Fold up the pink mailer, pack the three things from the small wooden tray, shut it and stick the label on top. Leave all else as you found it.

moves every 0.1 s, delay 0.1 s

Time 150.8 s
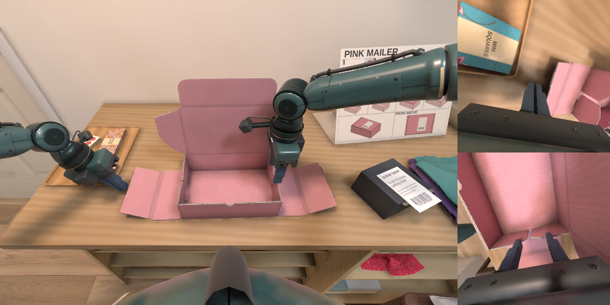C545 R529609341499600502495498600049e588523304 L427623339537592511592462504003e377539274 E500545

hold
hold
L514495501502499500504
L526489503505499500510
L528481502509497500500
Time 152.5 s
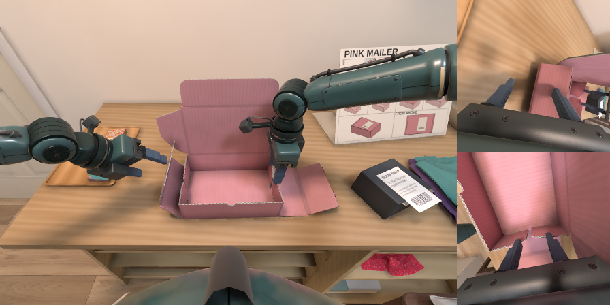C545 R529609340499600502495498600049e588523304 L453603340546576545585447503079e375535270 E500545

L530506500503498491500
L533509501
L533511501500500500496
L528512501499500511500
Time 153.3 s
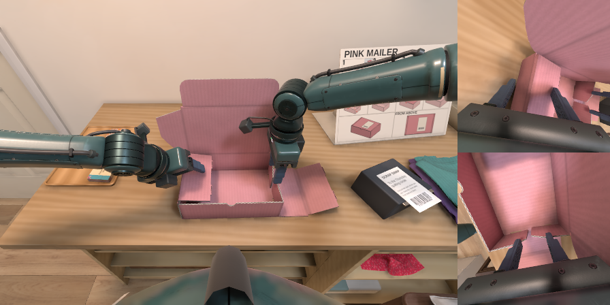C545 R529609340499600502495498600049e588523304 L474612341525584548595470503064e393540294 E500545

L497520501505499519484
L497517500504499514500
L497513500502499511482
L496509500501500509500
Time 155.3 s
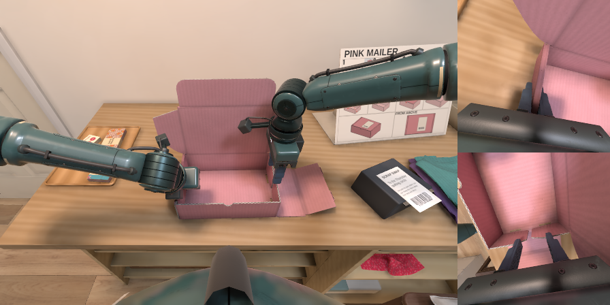C545 R529609340499600502495498600049e588523304 L469620341501585553600496504011e402542300 E500545

L500503501500500498509
L500505501
L500508501
L500511501
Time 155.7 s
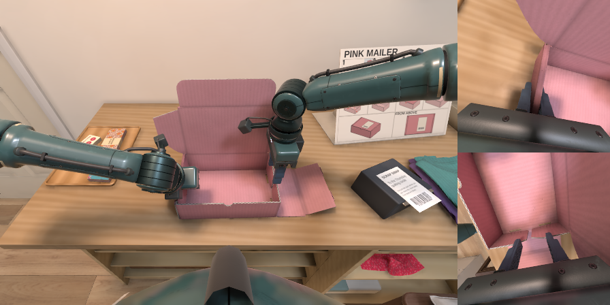C545 R529609340499600502495498600049e588523305 L469621341502584554600495504012e401543300 E500545

L500512501499500499509e502503501
L500513500
L500514501
L500516501
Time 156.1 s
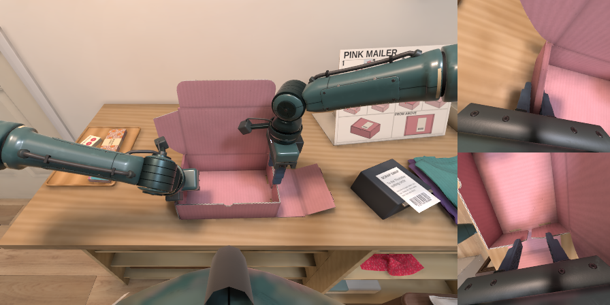C545 R529609341499600502495498600049e588523305 L469623341502585553600495504013e402543300 E500545

L500517501
L500517501
hold
hold
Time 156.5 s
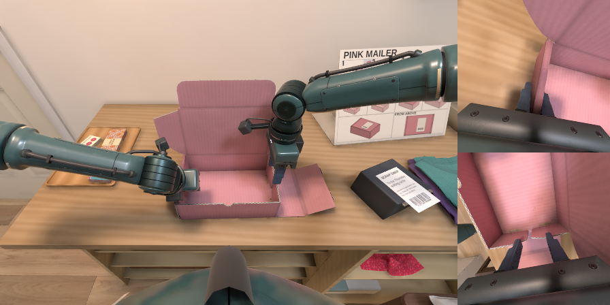C545 R529609341499600502495498600049e588523305 L469623341503585552600494504012e402544301 E500545

L500518502
L500520502
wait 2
L500514502502500500500
L500508502
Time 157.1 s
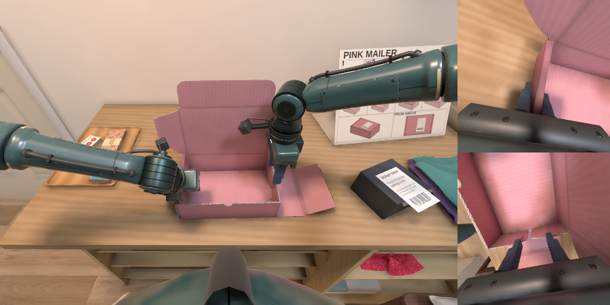C545 R529609341500600502495498600049e588523305 L469624341503586552600494504012e402544301 E500545

L500502502
L500497502
L500497502
hold
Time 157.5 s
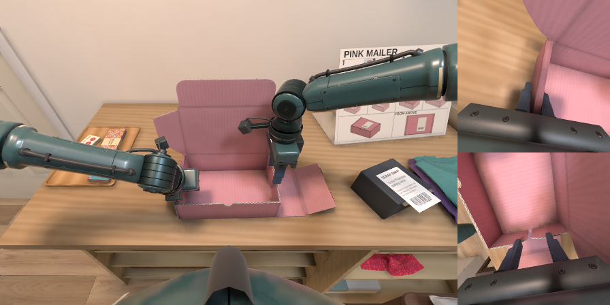C545 R529609340500600502495498600048e588523304 L469622340502586552600495504012e402543300 E500545

hold
L500500502501500499490
hold
L501500501501500499494
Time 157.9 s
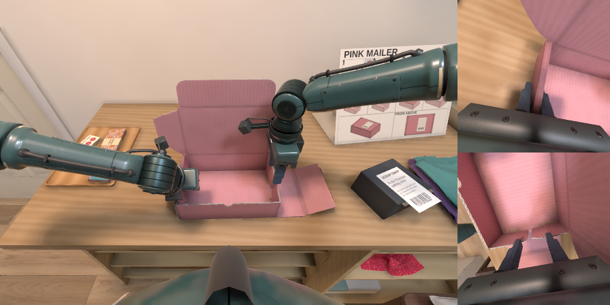C545 R529609340500600502495498600048e588523304 L469622341502585552600495504011e402543300 E500545

L501500501501501497495
L501500501501501496495
L501500501501500496495
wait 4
L502501501501500496509
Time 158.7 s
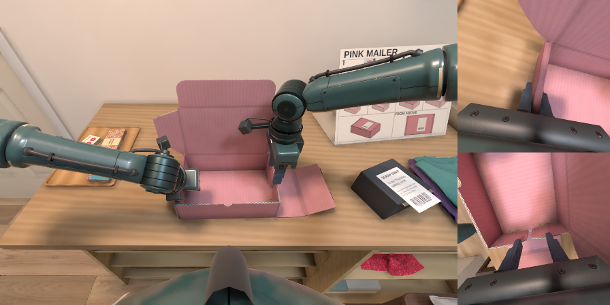C545 R529609340500600502495498600049e588523304 L469622341499585552600498504009e403543301 E500545

L502502501
L501503501
L501505501501501498509
L501506501e499503499
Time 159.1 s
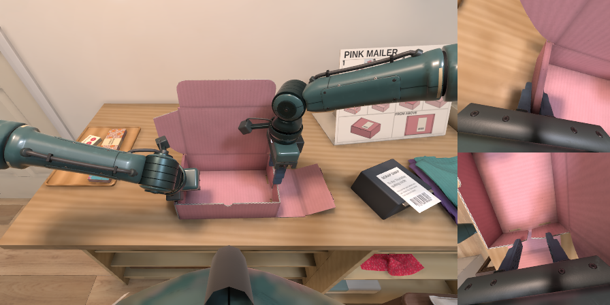C545 R529609340500600502495498600049e588523305 L469622341501585552600496505011e402544300 E500545

L501508501e499501500
L501510501
L501511501
L500513501
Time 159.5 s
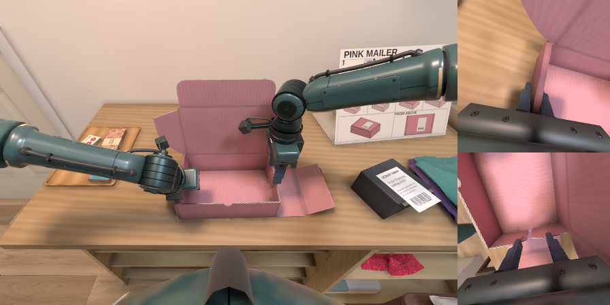C545 R529609341500600502495498600049e588523305 L469622341502585553600495505011e402543301 E500545

L501514501
L500515501
L501516501
hold
L500516501
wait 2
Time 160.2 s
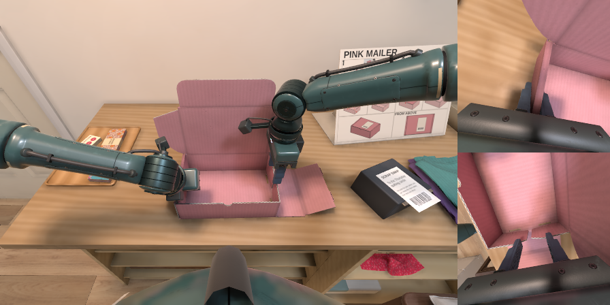C545 R529609341500600502495498600049e588523305 L469623341502585553600495505011e402543301 E500545

L501518501
L501520501
L501521501
hold
L500520501
hold
L500519501
L500514501
L500509501
L501504501
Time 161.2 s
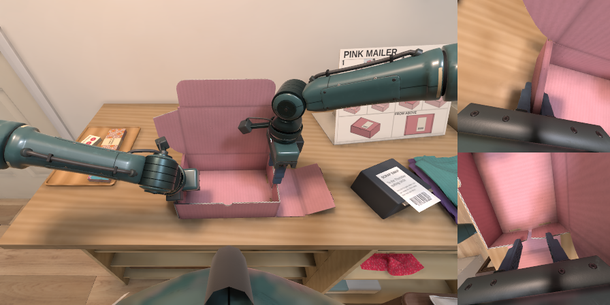C545 R529609340500600502495498600049e588523305 L469623341502585552600495505011e402543300 E500545

L501499501
L501498501
hold
hold
hold
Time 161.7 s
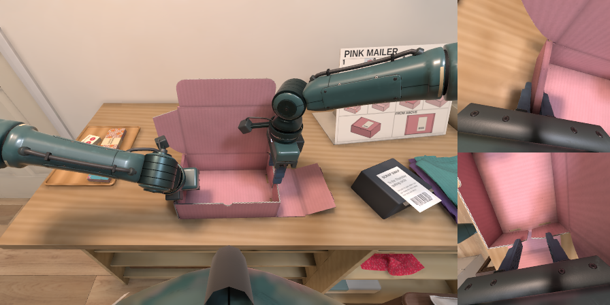C545 R529609340500600502495498600049e588523304 L469622341501586552600496504011e402543300 E500545

L501500501502501499490
hold
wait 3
L501500501
L501500501502500497500
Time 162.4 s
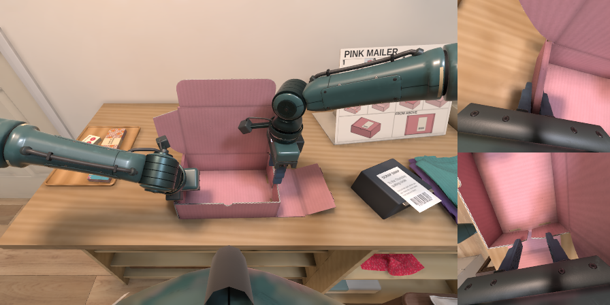C545 R529609340500600502495498600049e588523304 L469622341500586552600497504010e403543300 E500545

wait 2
L501501501502500497509
L501502501
L501503501
L501505501
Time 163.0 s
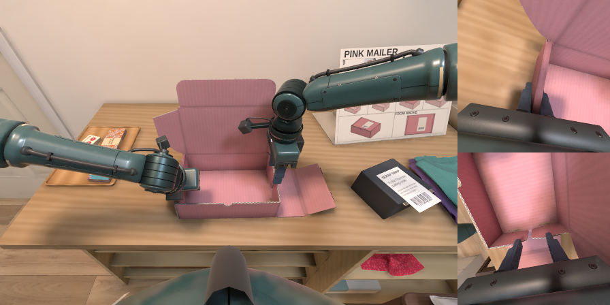C545 R529609340500600502495498600049e588523304 L469622341501585552600496504011e402543300 E500545

L501506501
L501508501
L501509501502501498509
L501511501
L501512501e500504500
L501514501
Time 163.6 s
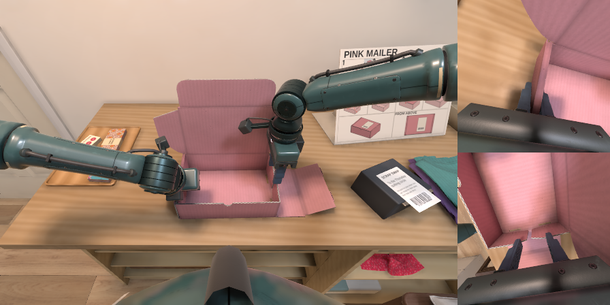C545 R529609341500600502495498600049e588523305 L469623341502585553600495505011e402543301 E500545

L501515501
L501516501
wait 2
L501518501
L501520501
L501520501
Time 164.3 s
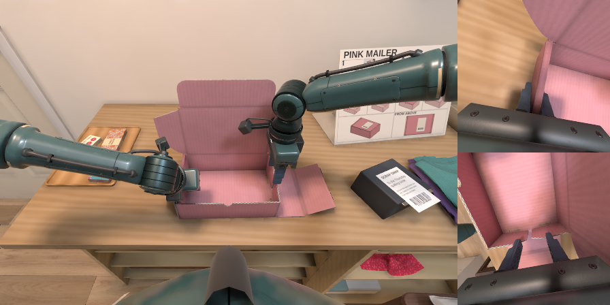C545 R529609341500600502495498600049e588523305 L469623341502585553600495505012e403543301 E500545

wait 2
L501515501
L500509501501501499500
L500504501
L501499501
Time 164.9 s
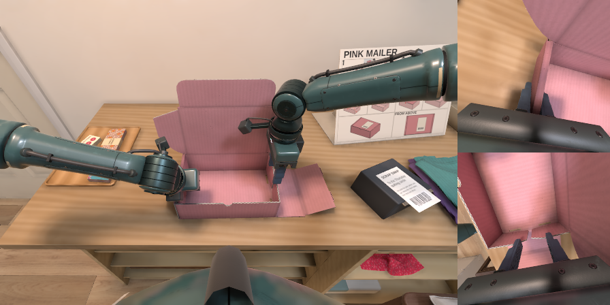C545 R529609340500600502495498600049e588523305 L469623341501585552600496505011e402543300 E500545

L501498501
hold
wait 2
L500500501501500499490
hold
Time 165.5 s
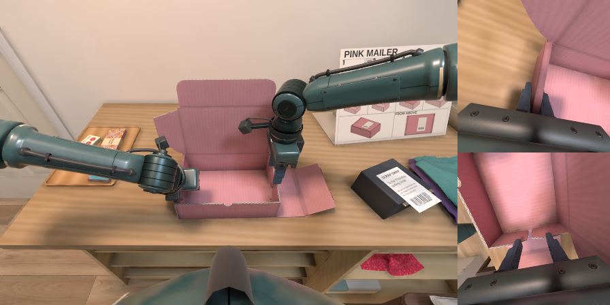C545 R529609340500600502495498600049e588523304 L469622341502585552600495504011e402543300 E500545

hold
L501500501501500498495
L501500501502500497495
L501500501502500497495
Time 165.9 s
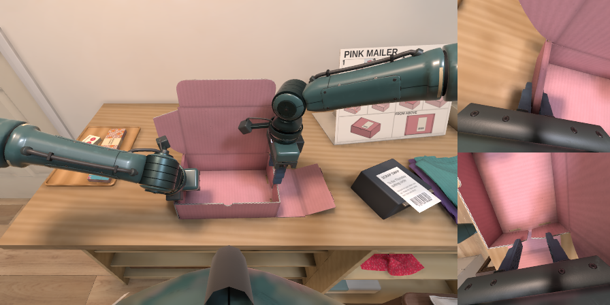C545 R529609340500600502495498600049e588523304 L469622341500585552600498504009e403543301 E500545

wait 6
L501500502
hold
hold
L501500502502500496507
hold
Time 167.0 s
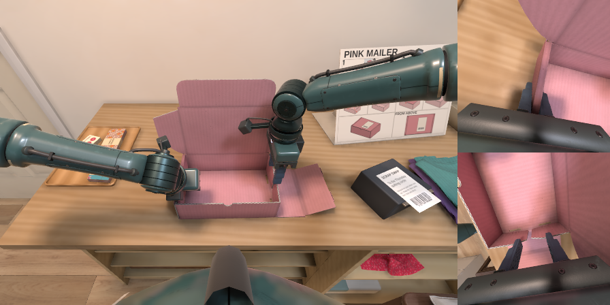C545 R529609340500600502495498600049e588523304 L469622341500585552600498504009e403543301 E500545

hold
L501501502501501497507
hold
L501502501
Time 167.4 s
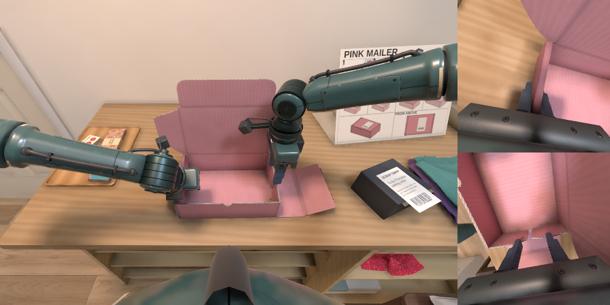C545 R529609340500600502495498600049e588523305 L469622341501585552600496504010e403543300 E500545

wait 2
L501504501
L501506501
L501508501
L501510501
L501512501
L501514501
L501516501
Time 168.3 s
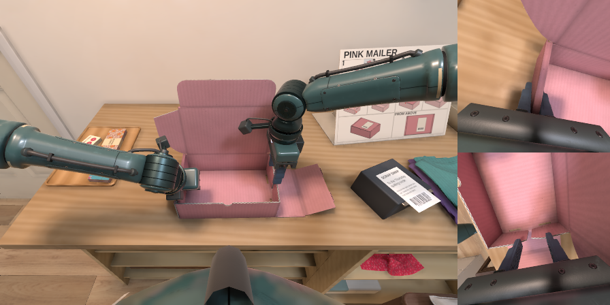C545 R529609341500600502495498600049e588523305 L469623341501585553600496504010e402543301 E500545

L502517501
L502517500500501498507
hold
hold
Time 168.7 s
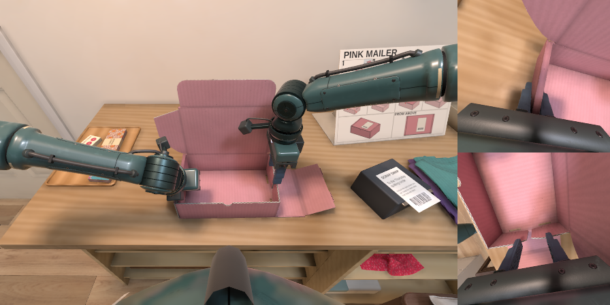C545 R529609341500600502495498600049e588523305 L469623342501585553600496505011e403544301 E500545

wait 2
R506488494498504500460 L501510500500501498490e501503500
R512472489498509501460 L501505500
R521474490499520503461 L501504500
R529489491498530504500e529493481
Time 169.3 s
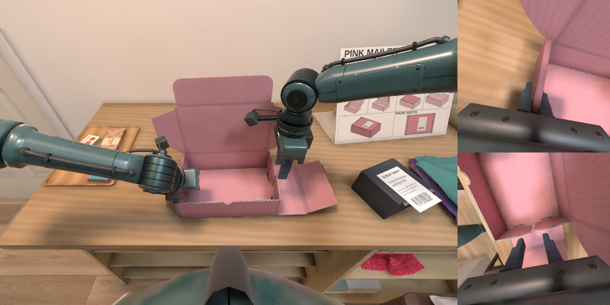C545 R533601337499600501505499600032e592519302 L469623341502585553600495503009e402543300 E500545

R534499492497534505500e531497479
R534501493498534505500e534506477
R534504497498534504500e533514477
R534507503498535504500e526513480
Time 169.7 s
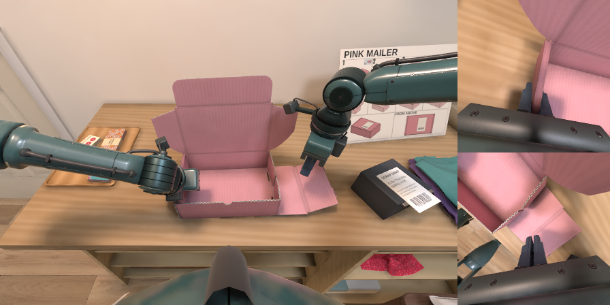C545 R549601334491600500559505581003e609521290 L469623341503585553600495503009e402543300 E500545

R532511509498535504500e521515483
R531513513498534504500e518520486
R531514514498534504500e515516487
R531514514499534504500e511510489
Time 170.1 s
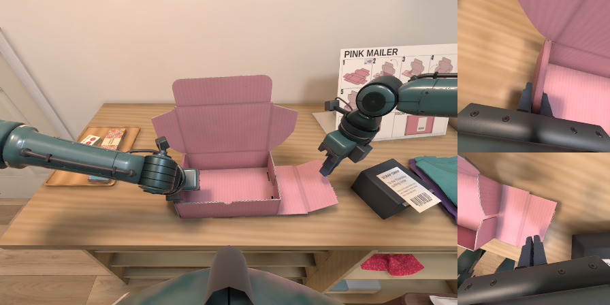C545 R561605338485599503588512546003e616526284 L469623341503585553600495503009e402543300 E500545

R526518513499531504500e507509493
R521525510499525503500
R511534506499514501500
R502537502500505500500e497521507
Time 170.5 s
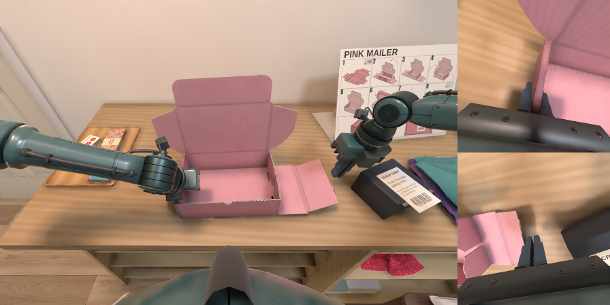C545 R572617344482598507598517504003e619533282 L469623341503585553600495503009e402543300 E500545

R498525501e498515504
Re500505500
R500500500
hold
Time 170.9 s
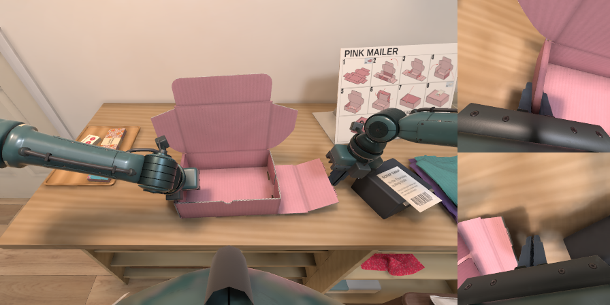C545 R571622344482598508598517504003e619536283 L469622341503585553600495504009e402543300 E500545

hold
hold
R486496501501500502500
R473491502504500505508
R471483501508502511500
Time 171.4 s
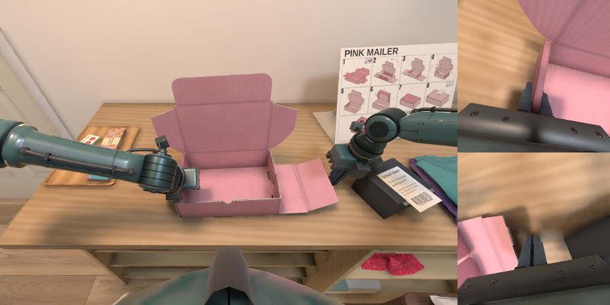C545 R568621344480598509598519504003e618536283 L469622341503585552600495503009e402543300 E500545

R475477500512504516521
R480475500511504515500
R483477500507502512518
R485480500505502507500
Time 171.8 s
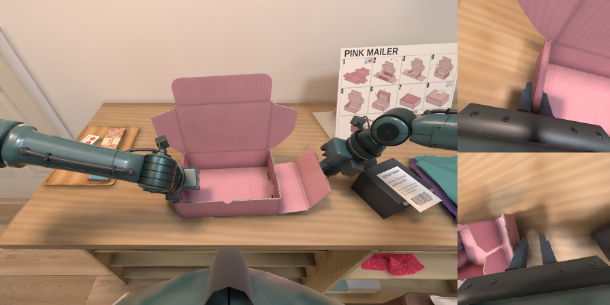C545 R558611344462589525592538504028e624536275 L469622341503585553600494503009e402543300 E500545

R487485500504502504518
R488488500504501503500
R488491499503501503517e500494500
R487493499504502505500e501496498
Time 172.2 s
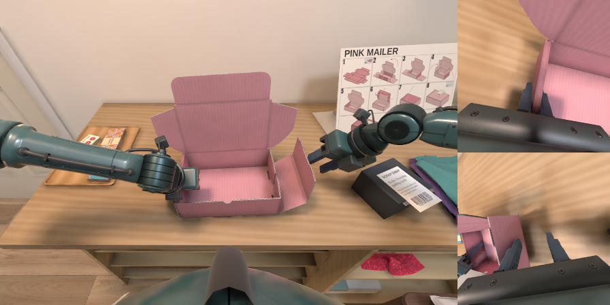C545 R553605344457585531590544504055e625535274 L469623341503585552600494503009e402542300 E500545

R484495500505503506517
R482497500506504508500
R479497500507504509508
R475501499505503510500
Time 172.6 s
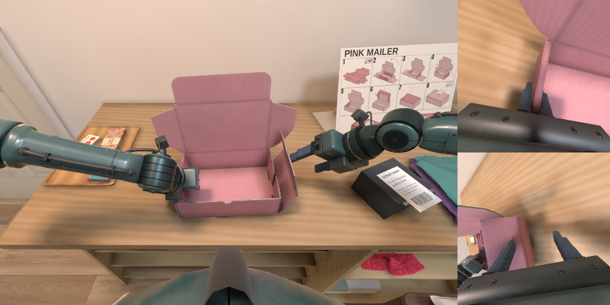C545 R545602343451577540585553503079e625536273 L469622341503585552600494503009e402543300 E500545

R470505499503502509500
R468508499501501506500
R468510498500500501496
R471512498500499490500
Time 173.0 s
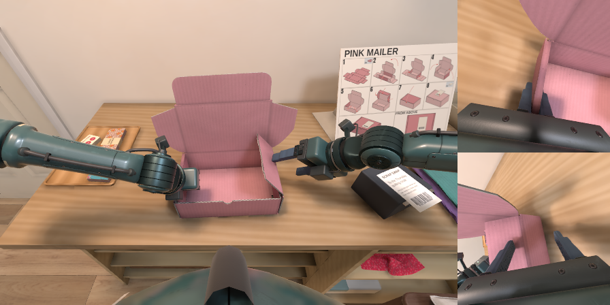C545 R533604343444570545579561503079e621541280 L469623341503585552600495503009e402543300 E500545

R476513499501499479497
R485515501501500474500e465493538
R494518501501500472489
R501519501504501476500
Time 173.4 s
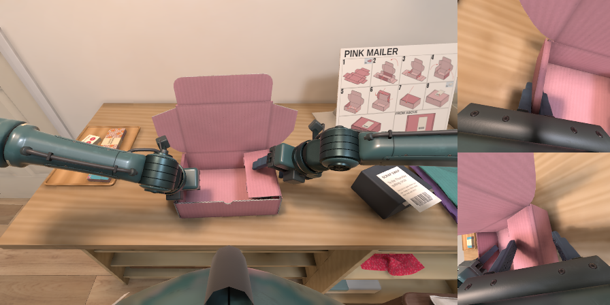C545 R524610342466582546593536504068e607540295 L469623341502585552600496504009e403543300 E500545

R503519500506501481485
R504517500505501485500
R503513501503501488483
R504510501502500491500
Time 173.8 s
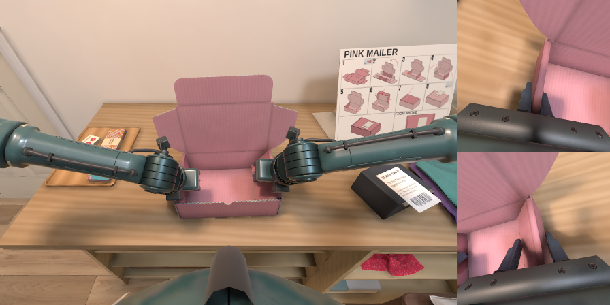C545 R525617342488585552599512505049e600542300 L469623341502585552600496503009e403543300 E500545

R505507500500500494482
R506504500500500496500
R505501500500500499490e503495499
R507501500499500502490
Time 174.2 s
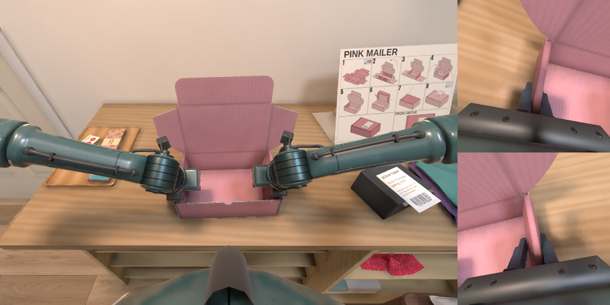C545 R526620343496585553600502504027e596542302 L469623341501585552600497504009e403543301 E500545

R508501500499500503490
R507501500499500502490
R505501500500500500490
R503502501500500499492
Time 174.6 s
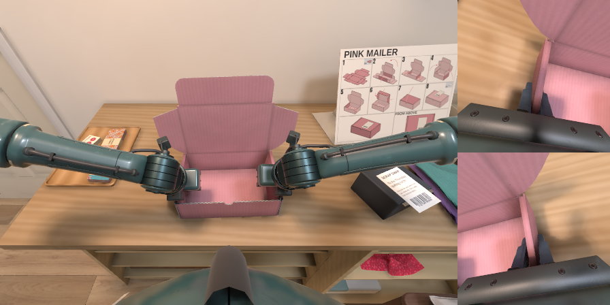C545 R528619342492585553600507504015e600542300 L470623341501585552600496503009e403543301 E500545

R502502501500500499493
R502502501500500499493
R502501500500500499493
R502501500
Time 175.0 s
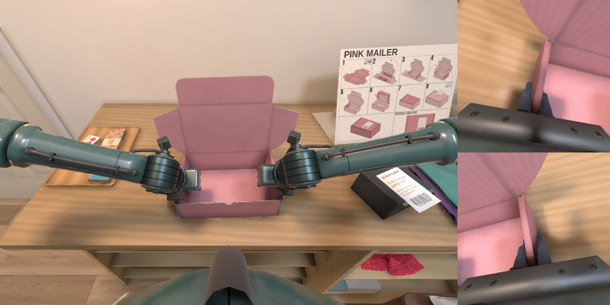C545 R528619343493584553600506504013e600542300 L470623341501585552600497504009e403543301 E500545

hold
hold
R501500501
R501499501
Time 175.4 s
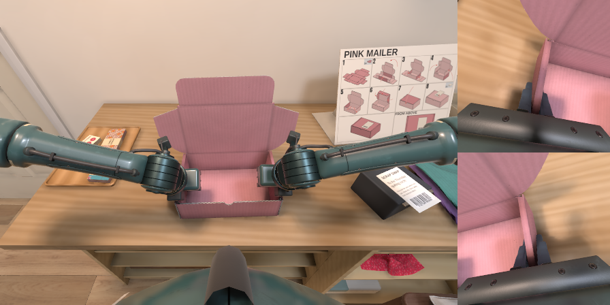C545 R529619342494584553600505504013e599542300 L470623341501585552600497504009e403543301 E500545

R501498500
R502497500
hold
hold
